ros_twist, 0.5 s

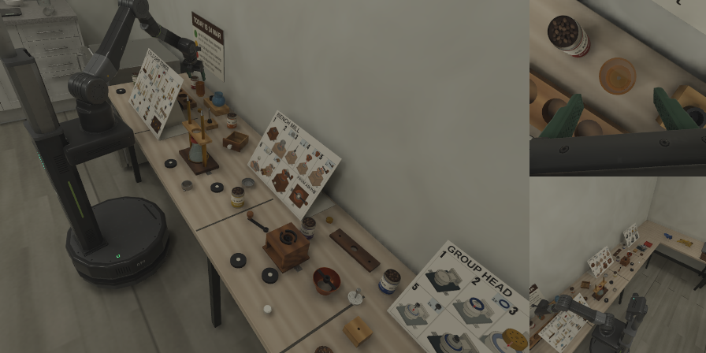R 728 188 137, 33 18 -93, 48 -88 0, 84. Base. Camera -316 -1477 982, 55 54 -64, 74 -67 7

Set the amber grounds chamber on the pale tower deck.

twist: {linear: {x: 0.038, y: 0.018, z: -0.045}, angular: {x: 0.00, y: 0.00, z: 0.00}}
gripper: {position: 0.084}
cmd_vel: {linear: {x: 0.000, y: 0.000}, angular: {z: 0.000}}
